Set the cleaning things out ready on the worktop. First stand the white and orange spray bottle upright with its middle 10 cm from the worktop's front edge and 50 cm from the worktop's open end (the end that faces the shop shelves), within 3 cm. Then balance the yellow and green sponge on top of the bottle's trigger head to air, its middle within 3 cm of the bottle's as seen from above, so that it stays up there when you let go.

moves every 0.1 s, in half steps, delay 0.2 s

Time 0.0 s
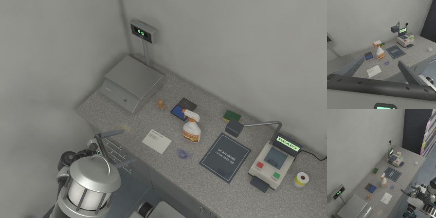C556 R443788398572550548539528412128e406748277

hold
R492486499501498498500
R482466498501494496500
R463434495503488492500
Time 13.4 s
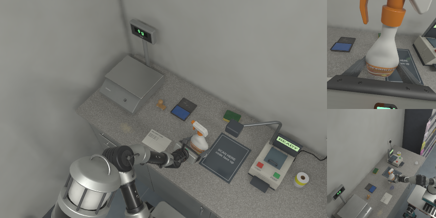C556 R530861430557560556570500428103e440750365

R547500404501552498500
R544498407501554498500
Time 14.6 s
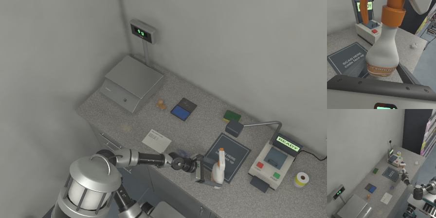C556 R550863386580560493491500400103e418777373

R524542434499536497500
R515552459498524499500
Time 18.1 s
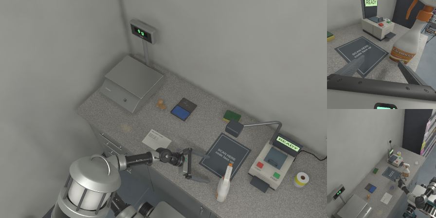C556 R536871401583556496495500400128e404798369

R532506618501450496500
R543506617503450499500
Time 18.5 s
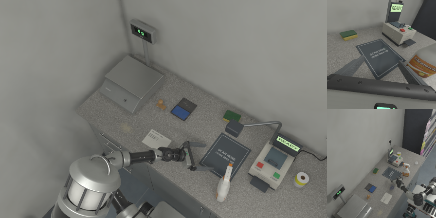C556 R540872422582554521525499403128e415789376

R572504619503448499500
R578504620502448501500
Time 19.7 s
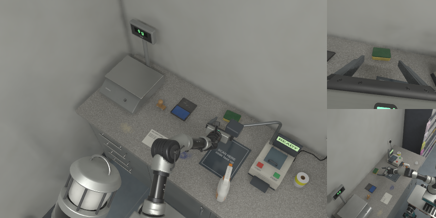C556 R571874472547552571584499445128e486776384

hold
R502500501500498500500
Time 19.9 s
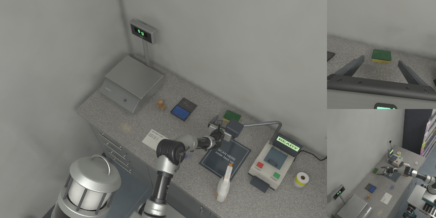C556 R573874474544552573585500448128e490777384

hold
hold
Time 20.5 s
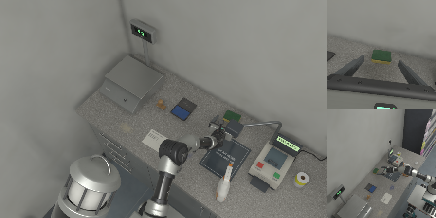C556 R574874475543553573586500449128e492777383

R533540557
R534542559
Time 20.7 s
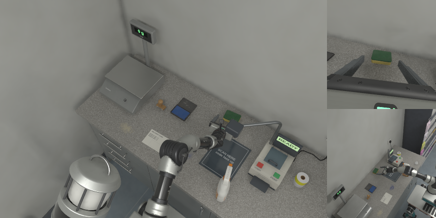C556 R575875476543553573586500449128e493779383

R533542555
R527534544
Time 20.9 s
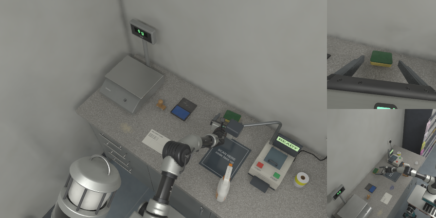C556 R577878481543553573586500449128e496784384

R520524533
R513514522
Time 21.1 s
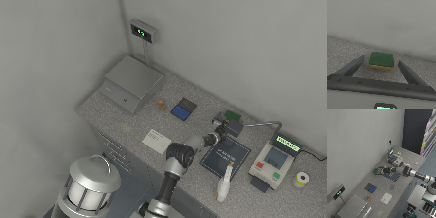C556 R580882485543553573586500449128e499790385

R508508513
R504506506
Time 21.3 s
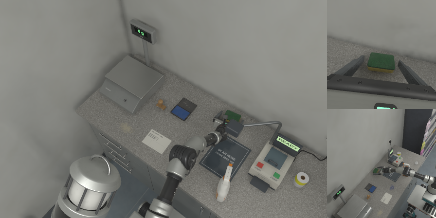C556 R582885489543553573586500449128e503796384

hold
hold
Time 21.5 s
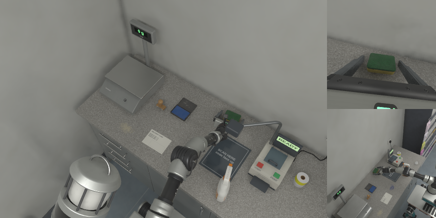C556 R583885490543553573586500449128e503797384

R500500500500500500460
R500500500500500500460
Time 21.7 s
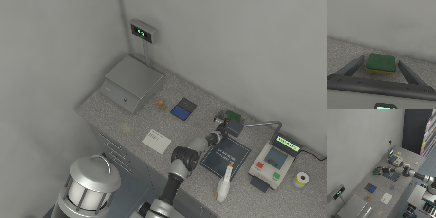C556 R583885490543553573586500449128e504798384

R500500500500500500460
hold
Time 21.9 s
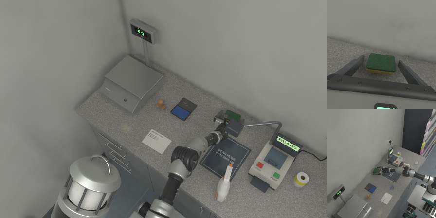C556 R583885490543553573586500449125e504798384

hold
hold
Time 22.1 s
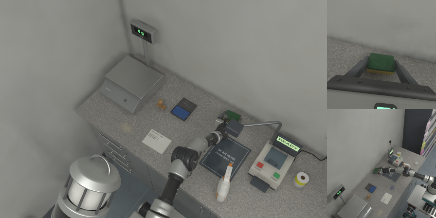C556 R583885490543553573586500449087e504798384

R498498499
R495484492
R489466483
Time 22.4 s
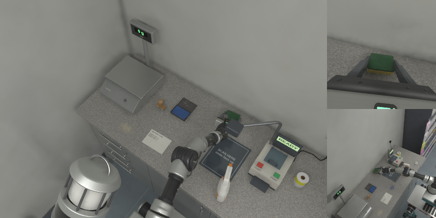C556 R583885490543553573586500449086e504798384

R480454467
R472454454
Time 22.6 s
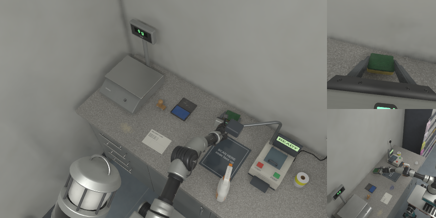C556 R583885489543553573586500449086e503797384

R470466453e463432495
R478476462
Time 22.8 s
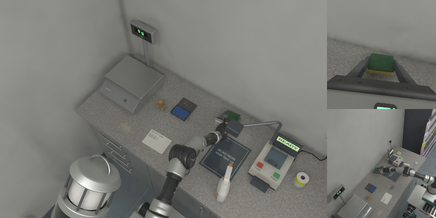C556 R581881487543553573586500449086e501792384

R485488476
R492494487
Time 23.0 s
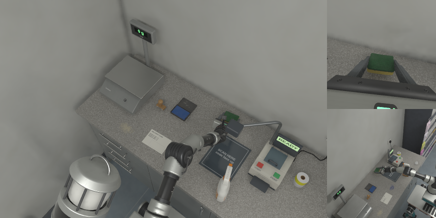C556 R578878483543552574586500450086e498787384

hold
hold
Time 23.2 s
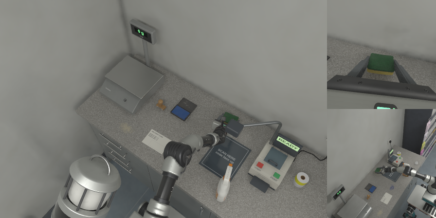C556 R577877481543553573586500449086e496784384

hold
R498500499
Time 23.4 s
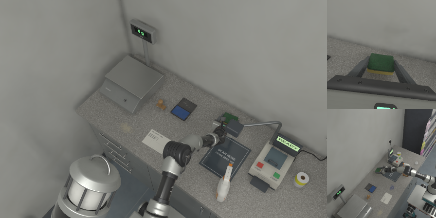C556 R577876481543553573586500449086e496783384

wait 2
R485500482500506500500
R470500459500514500500
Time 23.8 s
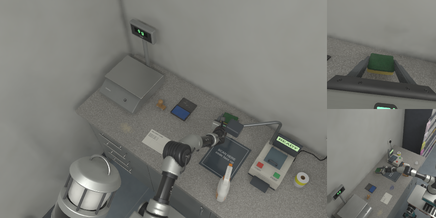C556 R577876481543553573586500449086e495783384

R449496430500524500500
R436490407500532500500
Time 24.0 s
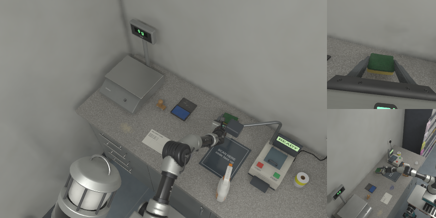C556 R576877479544553573586500448086e495782384

R429480389500540500500
R427470378501544498500
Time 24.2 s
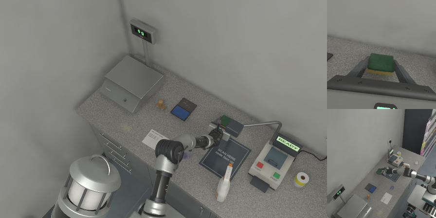C556 R572877474548553570582500443086e488780385

R430458375501546498500
R433450374499548497500
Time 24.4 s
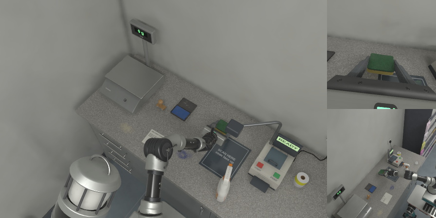C556 R566875465555553565576501435086e476777387

R439438376499550497500
R442428377500552500500
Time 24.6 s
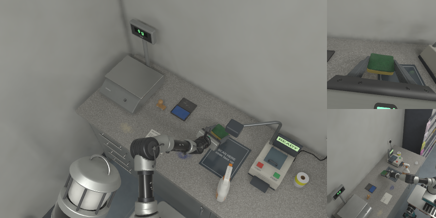C556 R560872455563553558567501426086e462774386

R449418382500552500500
R455410384500552500500
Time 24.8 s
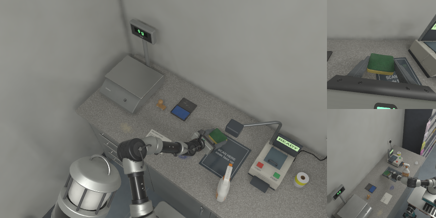C556 R555867445570553549557500418086e449772384

R460404388500552500500
R463396391501552498500e371538440
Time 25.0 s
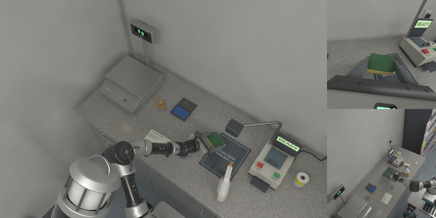C556 R551861436576553539545500411086e436771380

R467390392501552498500e388542445
R468388395499552497500e405544451
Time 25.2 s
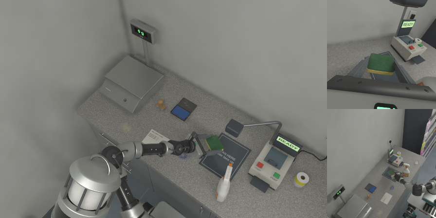C556 R548853427580553528533500406086e425772375

R469388397498552499500e425540460
R470386395498552499500e445536469
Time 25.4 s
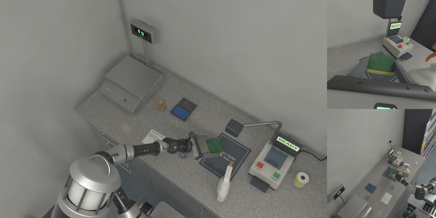C556 R546845419583553517520501402086e416774370

R470386395498552499500e459528477
R472388394499550497500e472522483
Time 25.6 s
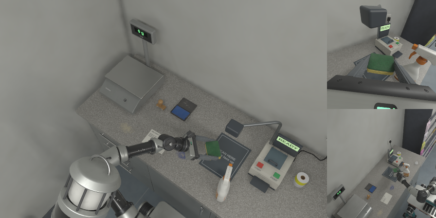C556 R543836411585553505506500400086e410776366

R488394392499548497500e489508494
R510404389499544497500e510496508
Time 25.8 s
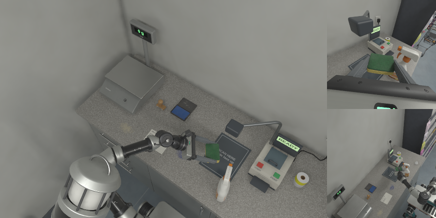C556 R541827402585553494493500400086e406778364

R546428389498536499500e534482523
R576454396498528499500e555476537
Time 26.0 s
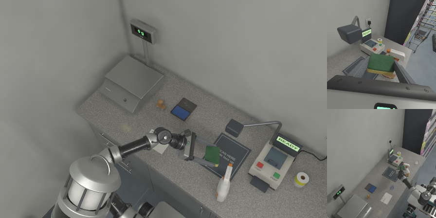C556 R540819394583553483480500402086e404779362

R587488412500518500500e560478541
R580514431500512500500
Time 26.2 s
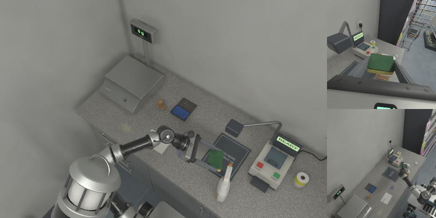C556 R543813385581553475471500404086e406778363

R557530455
R535536474
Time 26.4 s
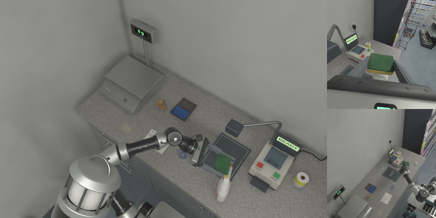C556 R551812378580553471466500406086e411776367

R517530489
R506520496
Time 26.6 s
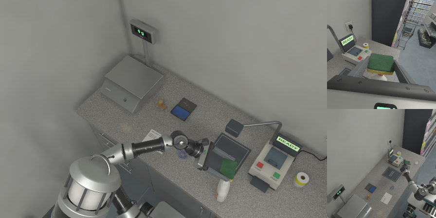C556 R555815375579553470464500407086e414775369

R502512501
hold
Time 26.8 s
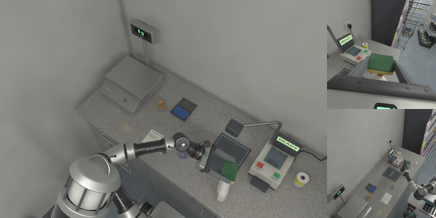C556 R557818374579553470464500407086e416775371

hold
hold
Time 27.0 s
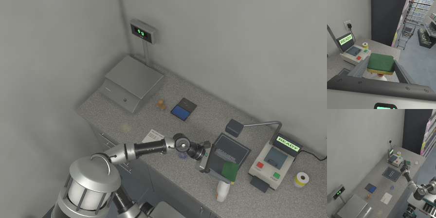C556 R557818374579553470464500407086e416775371

hold
R500500500500500500536
hold
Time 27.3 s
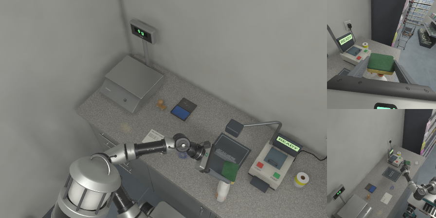C556 R557818374579553470464500407086e416776371

hold
hold
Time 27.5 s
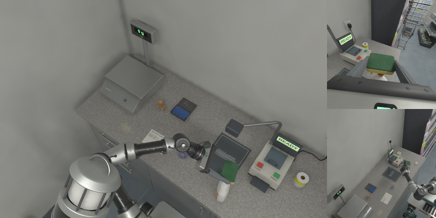C556 R557818374579553470464500407111e416776371

R490492503
R476480508
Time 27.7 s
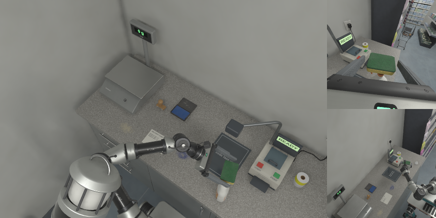C556 R557818374579553470464500407122e416776371

R456464516
R441452523e460508471
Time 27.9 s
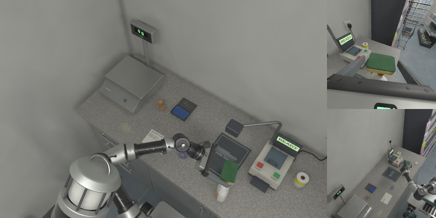C556 R555817374579553470464500407122e415775370

R426442528500500500503
R413436534
